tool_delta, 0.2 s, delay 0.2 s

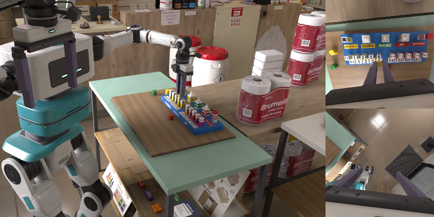R -258 330 720, 0 100 0, -49 0 -87, 128. L 110 669 1477, 0 100 -1, 49 0 -87, 19. Base. Camera 788, 1 45 89, 100 -3 0

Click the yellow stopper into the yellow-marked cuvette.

R500500500500500500500 L575414487500500508493 B500500500
